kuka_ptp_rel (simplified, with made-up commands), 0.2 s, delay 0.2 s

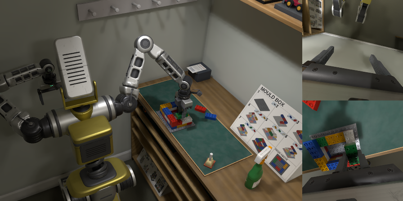R joints 152 26 77 122 46 49 -44, 6 -535 102, 0 0 -100, -100 6 0, 31. L joints 108 31 -83 116 -69 97 -92, 333 73 176, 0 0 -100, 0 100 0, 110. Torso joints 240. Base. Camera -1031 236 1216, 68 -38 -63, -46 -89 3

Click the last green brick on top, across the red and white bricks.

R: PTP_REL {A1 0.80, A2 1.01, A3 0.50, A4 0.09, A5 0.78, A6 -1.29, A7 -0.67}
R: GRIP(20.7)
